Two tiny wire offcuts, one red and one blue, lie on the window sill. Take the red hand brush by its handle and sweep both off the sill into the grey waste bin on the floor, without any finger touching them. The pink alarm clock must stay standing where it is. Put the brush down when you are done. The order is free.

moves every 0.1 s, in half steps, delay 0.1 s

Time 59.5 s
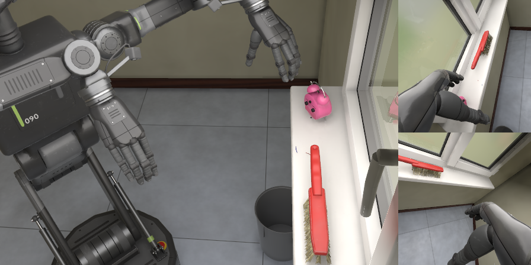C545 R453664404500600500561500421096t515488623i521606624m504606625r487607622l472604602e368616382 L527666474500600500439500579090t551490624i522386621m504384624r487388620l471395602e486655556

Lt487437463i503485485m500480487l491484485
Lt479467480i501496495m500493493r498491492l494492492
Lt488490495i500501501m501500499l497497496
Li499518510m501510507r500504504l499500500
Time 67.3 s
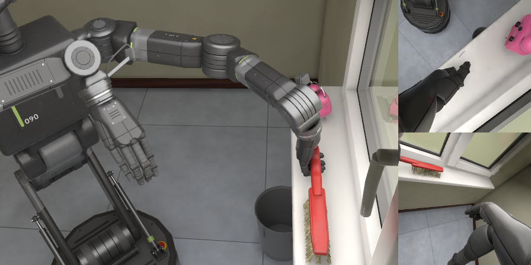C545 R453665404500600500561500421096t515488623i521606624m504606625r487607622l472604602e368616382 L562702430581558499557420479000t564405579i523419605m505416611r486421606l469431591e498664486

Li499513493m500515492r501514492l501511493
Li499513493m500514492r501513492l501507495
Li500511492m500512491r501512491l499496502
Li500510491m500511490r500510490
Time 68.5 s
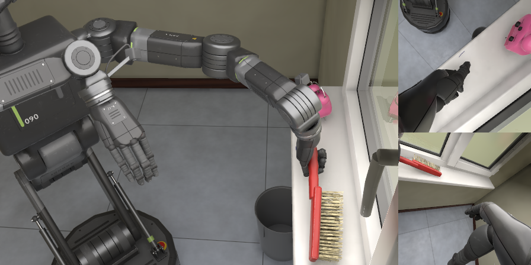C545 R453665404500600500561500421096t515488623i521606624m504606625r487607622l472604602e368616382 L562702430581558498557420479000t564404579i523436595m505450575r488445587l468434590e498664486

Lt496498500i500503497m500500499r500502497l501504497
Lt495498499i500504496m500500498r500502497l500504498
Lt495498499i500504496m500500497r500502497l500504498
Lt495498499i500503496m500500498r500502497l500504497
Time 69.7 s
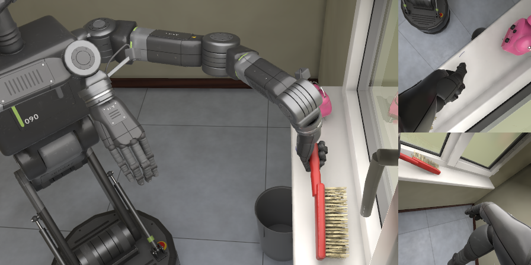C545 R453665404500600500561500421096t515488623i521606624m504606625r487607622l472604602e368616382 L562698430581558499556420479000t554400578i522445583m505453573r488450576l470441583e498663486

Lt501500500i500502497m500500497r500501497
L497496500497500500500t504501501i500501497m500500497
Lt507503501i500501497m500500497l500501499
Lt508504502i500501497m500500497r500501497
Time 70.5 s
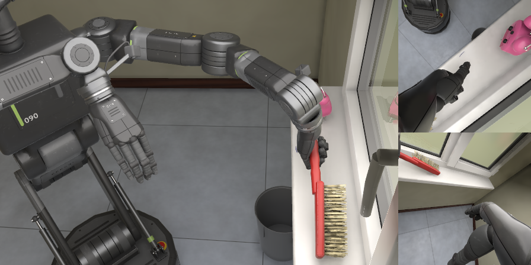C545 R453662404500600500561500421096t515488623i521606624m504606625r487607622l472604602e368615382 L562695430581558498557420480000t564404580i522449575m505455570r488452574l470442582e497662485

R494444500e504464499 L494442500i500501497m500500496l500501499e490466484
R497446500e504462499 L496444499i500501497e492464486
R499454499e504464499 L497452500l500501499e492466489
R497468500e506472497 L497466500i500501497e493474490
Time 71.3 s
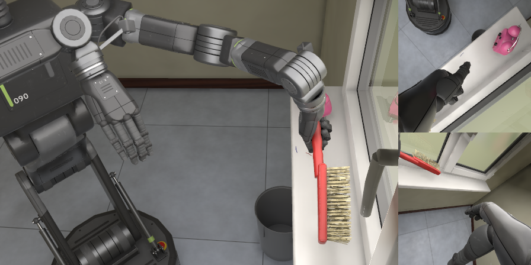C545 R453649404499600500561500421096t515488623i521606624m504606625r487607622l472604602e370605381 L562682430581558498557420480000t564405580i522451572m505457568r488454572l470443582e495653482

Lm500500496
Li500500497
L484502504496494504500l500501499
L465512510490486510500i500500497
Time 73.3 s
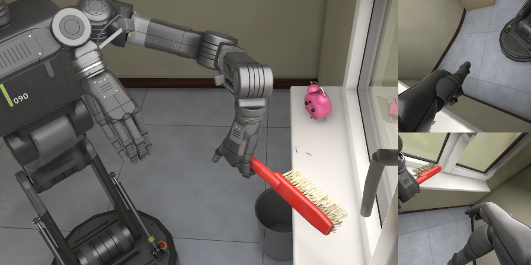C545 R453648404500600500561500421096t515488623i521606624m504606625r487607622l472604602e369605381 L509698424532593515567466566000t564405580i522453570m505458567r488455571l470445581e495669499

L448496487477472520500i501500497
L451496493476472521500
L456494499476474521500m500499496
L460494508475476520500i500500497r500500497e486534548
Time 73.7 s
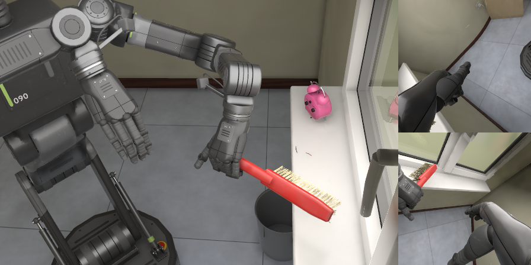C545 R453648404500600500561500421096t515488623i521606624m504606625r487607622l472604602e370605381 L499698421515599506556486582000t565405580i523453570m505458567r488455571l470445580e494675505

L463494520473478521500
L466496531470480521500i500500497l500501499
L470500549469482520500
L473504566469486520500r500500497
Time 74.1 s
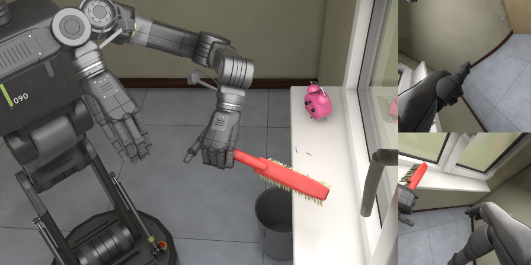C545 R453648404500600500561500421096t515488623i521606624m504606625r487607622l472604602e370605381 L491698425500599489543510590000t565405580i523454569m505458567r488455570l470446580e490681518

L476506575469490520500i500500497m500499496
L480506574470492516500
L480506574472492514500r500500497l501501499e436518600
L482506578470492516500i500500497e411552581
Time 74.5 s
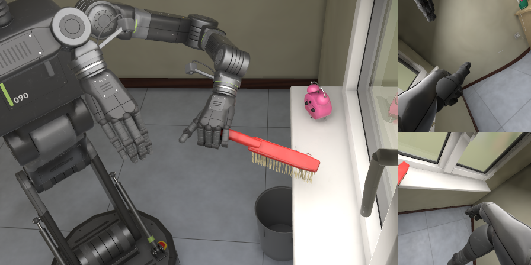C545 R453648404500600500561500421096t515488623i521606624m504606625r487607622l472604602e369605381 L487699439488594468533534588000t565405580i522454569m505458567r488456570l470446580e483682543

L483510585469492517500e390572568
L486508579475492514500l500501499e395562551
L489506562482494510500i500500497r500500497e418544531
L491502534490496504500l500501499e452524514
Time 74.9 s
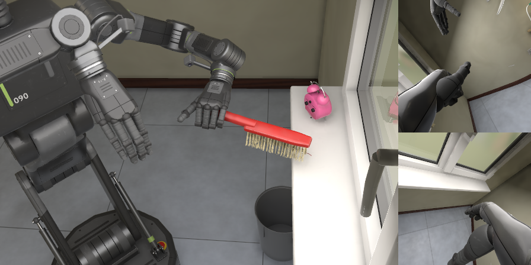C545 R453648404500600500561500421096t515488623i521606624m504606625r487607622l472604602e369605381 L483700455480583448522555580000t565405580i522454568m505459566r488456570l471447580e459695559

L496502513496500501500e482510504
Li500500497m500499496r500500497l500501499e499502499
hold
L497498497501500496500l500501499
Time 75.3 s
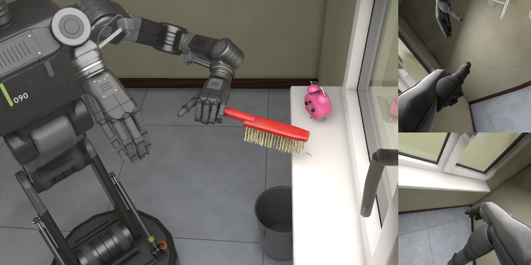C545 R453648404500600500561500421096t515488623i521606624m504606625r487607622l472604602e369605381 L483701457478582447521557579000t565405580i522455568m505459566r488457570l471448579e457696560

Lr500500497
L497496500500500494500i500500497m500499496l500501499
hold
Lr500500496
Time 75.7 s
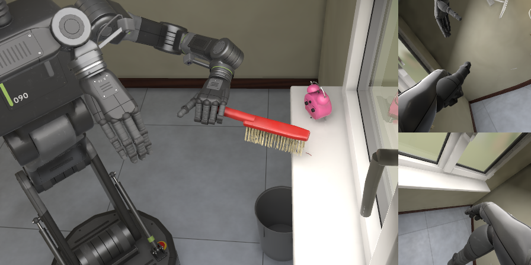C545 R453648404500600500561500421096t515488623i521606624m504606625r487607622l472604602e369605381 L483701457479582447521556580000t565405580i522455568m505459566r488457569l471449579e457696560

L497500497499504499500l500501499
L497504497493508501500i500500497
L496510496486512503500m500499496l500501499
L497514494482514504500
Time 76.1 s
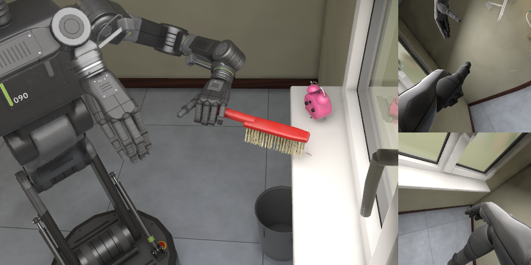C545 R453648404500600500561500421096t515488623i521606624m504606625r487607622l472604602e369605381 L483702457476580446523559577000t565405580i522455568m505459566r488458568l471450578e457696559

L497516494486514503500i500500497l500501499
L499516493490510501500
L499518496r500499496
L497518497i500500496m500498496l500501499
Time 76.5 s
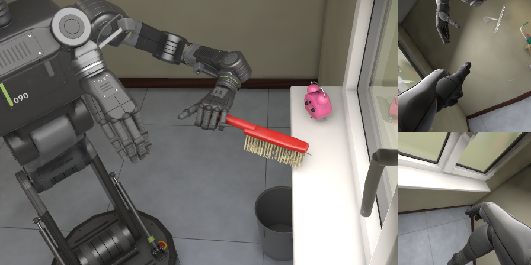C545 R453648404500600500561500421096t515488623i521606624m504606625r487607622l472604602e369605381 L483705455469574441527567569000t565405580i522456567m505460566r488458568l470450578e456701554

L496512499
L496506499r500499496
Ll501501499
Lm500498496r500499496
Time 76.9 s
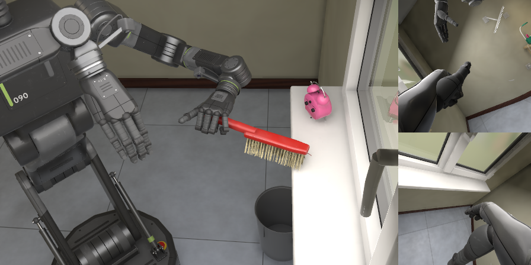C545 R453648404500600500561500421096t515488623i521606624m504606625r487607622l472604602e369605381 L482708455469574441527567569000t565405580i522456567m505460565r488459567l470451577e455703553

hold
Ll500501499
L500496500500500500500r500499496
hold
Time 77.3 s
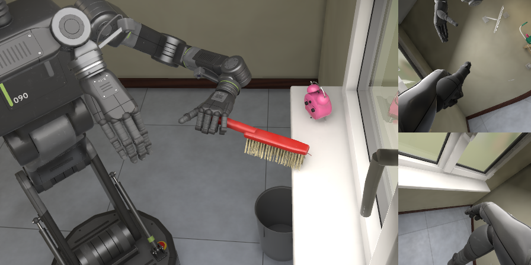C545 R453648404500600500561500421096t515488623i521606624m504606625r487607622l472604602e369605381 L482708455469574441527567569000t565405580i522456566m505460565r488459567l471452576e455703553

Ll500501499
hold
Ll500501499
Ll500501499
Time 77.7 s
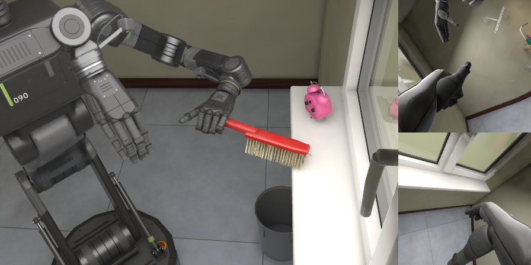C545 R453648404500600500561500421096t515488623i521606624m504606625r487607622l472604602e369605381 L483708455468574441527567569000t565405580i522456566m505460565r488460566l471453576e455703553

hold
Ll500501499
hold
Ll500501499
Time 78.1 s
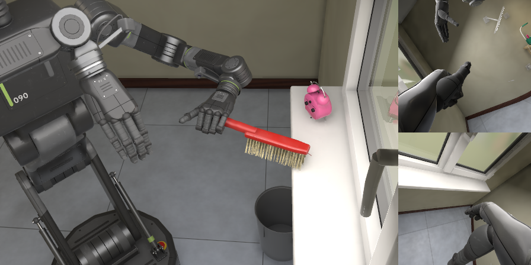C545 R453648404500600500561500421096t515488623i521606624m504606625r487607622l472604602e369605381 L483708455468574441527567569000t565405580i522456566m505460565r488460566l471454575e455703553

hold
Ll500501499
hold
Ll500501499
Lr500499496
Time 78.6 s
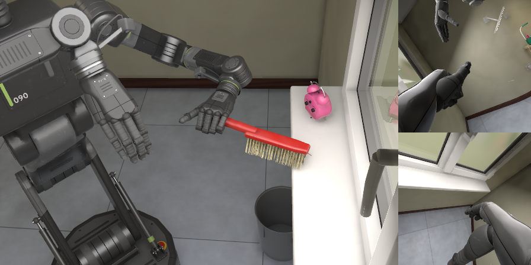C545 R453648404500600500561500421096t515488623i521606624m504606625r487607622l472604602e369605381 L483708455468574441527567569000t565405580i522456566m505460565r488460566l471454574e455703553

Ll500501499
hold
Ll500501499
Lm501498496
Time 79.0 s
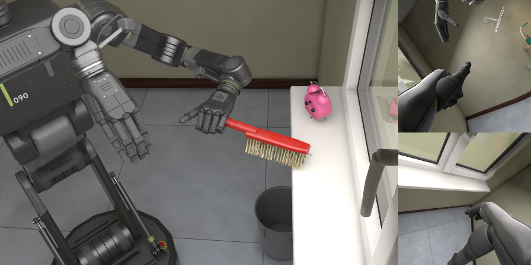C545 R453648404500600500561500421096t515488623i521606624m504606625r487607622l472604602e369605381 L483708455468574441527567569000t565405580i522457566m505460565r488460566l471455574e455703553

Ll500501499
hold
Ll500501499
hold
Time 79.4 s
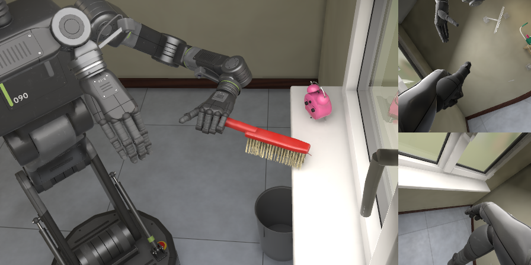C545 R453648404500600500561500421096t515488623i521606624m504606625r487607622l472604602e369605381 L483708455468574441527567569000t565405580i522457566m505460565r488460566l471456573e455703553

L499498504500502497500l501501499
L503498528499508499500
L508498554497516500500l500501499
L511498559497518500500r500499496
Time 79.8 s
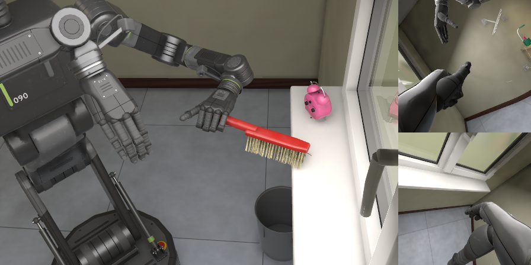C545 R453648404500600500561500421096t515488623i521606624m504606625r487607622l472604602e369605381 L483708460465573442530568567000t565405580i522457566m505460565r488460566l472456573e455702554

L510498550499514499500m500498496l500501499
L506498537
L503498528501504499500
L503498523l500501499
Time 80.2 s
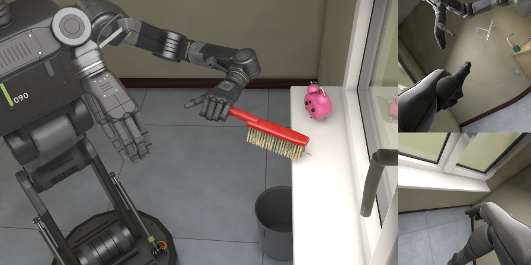C545 R453648404500600500561500421096t515488623i521606624m504606625r487607622l472604602e369605381 L485708468461573443534568564000t565405580i522457566m505460565r488460566l472457572e456700556

L506498523
L508498523500502500500
L511496523l500501499
L513496518
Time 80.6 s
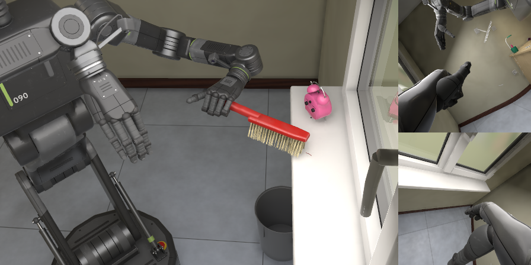C545 R453648404500600500561500421096t515488623i521606624m504606625r487607622l472604602e369605381 L487708473460573444535568564000t565405580i522457566m505460565r488460566l472457572e456699557

L513498518500502497500
L511498517l500501499
L511496517
L507496510500500500500
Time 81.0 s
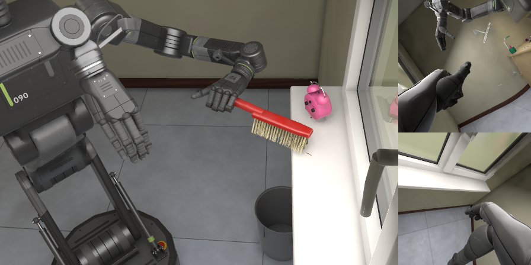C545 R453648404500600500561500421096t515488623i521606624m504606625r487607622l472604602e369605381 L490708477460573445536568563000t565405580i522457566m505460565r488461566l472458572e457698557

L500498503l500501498
L489498486501498499500
L480494469501496499500e494504500
L473478453500488497500m500498496e486506503
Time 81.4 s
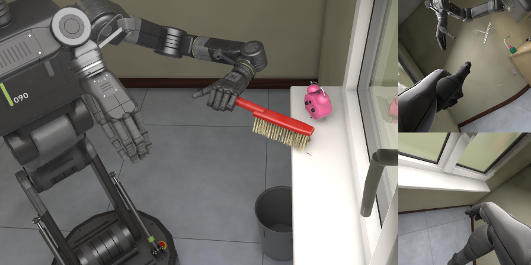C545 R453648404500600500561500421096t515488623i521606624m504606625r487607622l472604602e369605381 L489708476460573445536568564000t565405580i522457566m505460565r488461566l472458571e457698557

L473464442499478499500r500499496e479510504
L475460429497468497500l500500498e472516503
L477466421499462496500
L480472409499460496500
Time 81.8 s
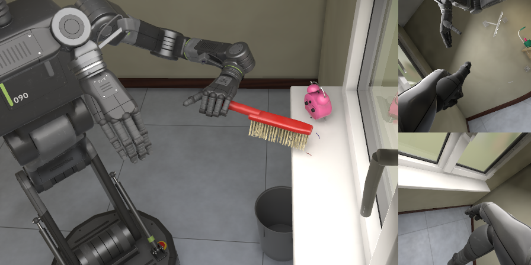C545 R453648404500600500561500421096t515488623i521606624m504606625r487607622l472604602e369605381 L485703463469573439525568569000t565405580i522457566m505461565r488461566l472458570e454700558

L487476408499460496500
L494478415499464496500
L497480429499468496500
L499486456499480496500
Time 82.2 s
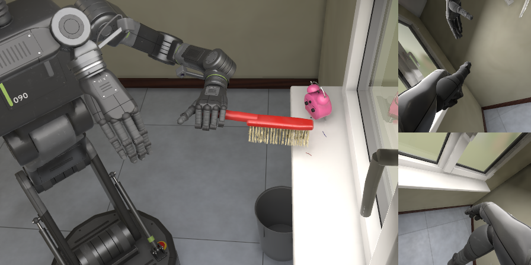C545 R453648404500600500561500421096t515488623i521606624m504606625r487607622l472604602e370605381 L483698444488574433505568574000t565405580i522457566m505461564r488461565l472458570e453702555

hold
L499496499499498496500
hold
L497496500499500496500
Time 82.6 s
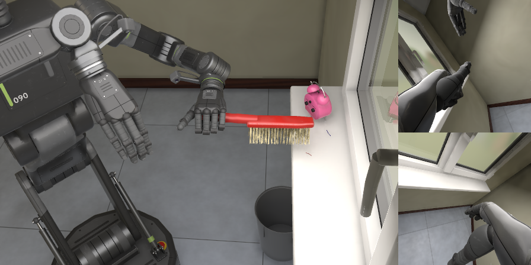C545 R453648404500600500561500421096t515488623i521606624m504606625r487607622l472604602e370605381 L484698442491573432503568573000t565405580i522457566m505461564r488461565l472458570e453702555

hold
hold
L499496499501500496500
hold
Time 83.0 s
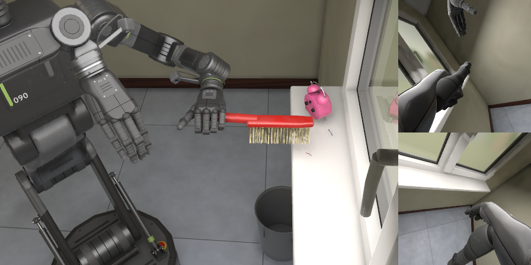C545 R453648404500600500561500421096t515488623i521606624m504606625r487607622l472604602e370605381 L484698442491573432503569573000t565405580i522457566m505461564r488461565l472458570e453703554

hold
hold
Le483524480
Le467548456
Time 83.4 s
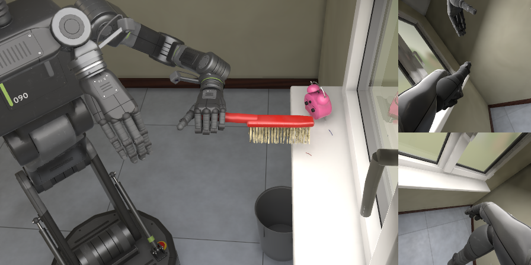C545 R453648404500600500561500421096t515488623i521606624m504606625r487607622l472604602e370605381 L484698442491573432504568573000t565405580i522457566m505461564r488461565l472458570e452704553

Le458560438
Le458556432
Le460550426
L499498501e463544424
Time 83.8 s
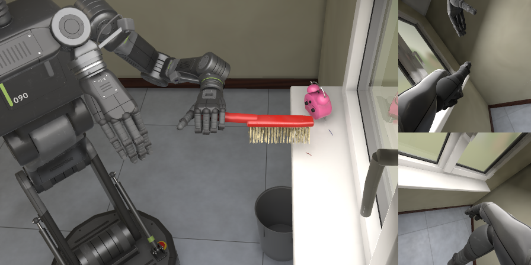C545 R453648404500600500561500421096t515488623i521606624m504606625r487607622l472604602e369605381 L484697442491573432503569573000t565405580i522457566m505461564r488461565l472458570e444716540

Le465540419
Le472528426
hold
hold
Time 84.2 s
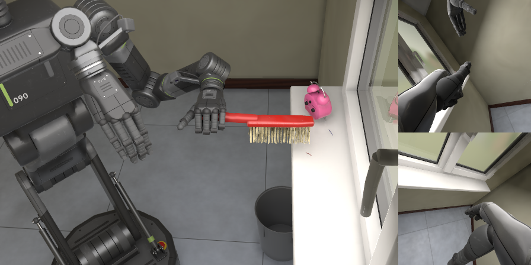C545 R453648404500600500561500421096t515488623i521606624m504606625r487607622l472604602e370605381 L484698442491573432503569573000t565405580i522457566m505461564r488461565l472458570e438721528

hold
hold
hold
L507508462501490496500
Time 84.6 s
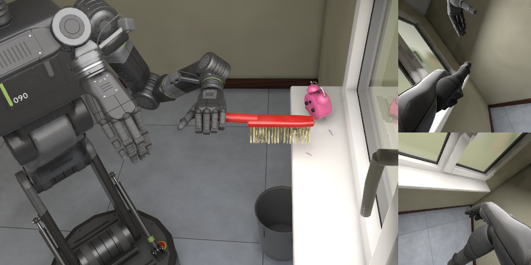C545 R453648404500600500561500421096t515488623i521606624m504606625r487607622l472604602e370605381 L484698442491573432503568573000t565405580i522457566m505461564r488461565l472458570e438721526

L520520424503480494500e493512445
L533530388503472494500e503508441
L540534378503470494500e517502452
L537534395503472494500e521496467
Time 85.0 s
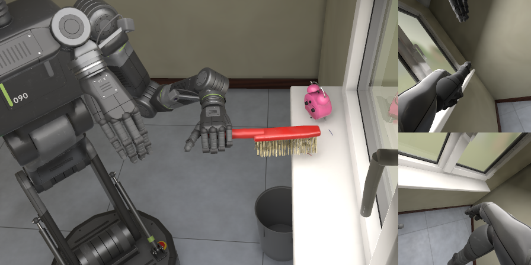C545 R453648404500600500561500421096t515488623i521606624m504606625r487607622l472604602e370605381 L489703426501574433494567574000t565405580i522457566m505461564r488461565l472458570e438723518

L527528428500480494500e509500469
L514522463500488494500e496502482
L503520486
L499510499
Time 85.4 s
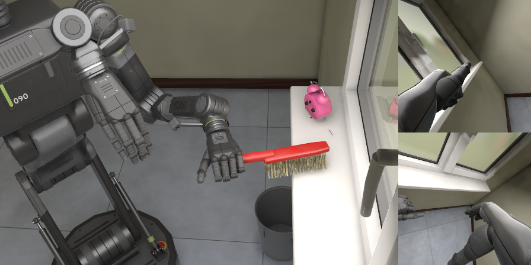C545 R453649404499600500561500421096t515488623i521606624m504606625r487607622l472604602e370605381 L495709413510574434486567573000t565405580i522457566m505461564r488461565l472458570e440723512

hold
hold
hold
L497498500
L497500500
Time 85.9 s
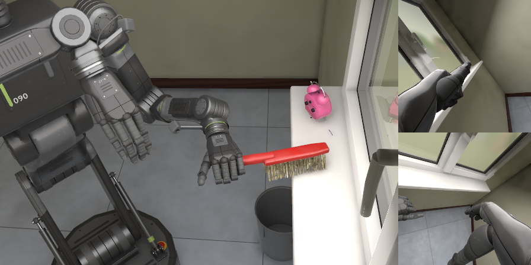C545 R453648404500600500561500421096t515488623i521606624m504606625r487607622l472604602e370605381 L495710413510574434486567573000t565405580i522457566m505461564r488461565l472458570e439723512

hold
hold
hold
L497496511497498497500
L496496521
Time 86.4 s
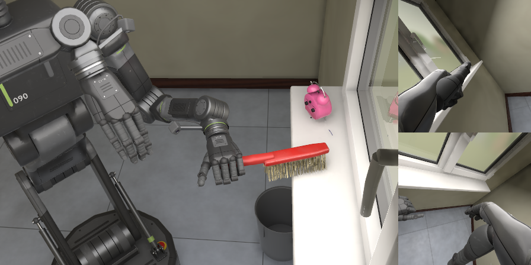C545 R453648404500600500561500421096t515488623i521606624m504606625r487607622l472604602e370605381 L495711413510574434486567573000t565405580i522457566m505461564r488461565l472458570e439723512

L493496527497500497500
L493496524
L492496523
L492496523501498499500
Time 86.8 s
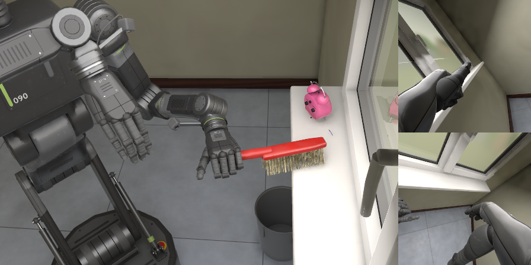C545 R453648404500600500561500421096t515488623i521606624m504606625r487607622l472604602e370605381 L494711418511572432486569571000t565405580i522457566m505461564r488461565l472458570e437723516

L489496537501496499500
L486496559501494499500
L480496596501494499500e450494575
L473496634500490497500e428486600
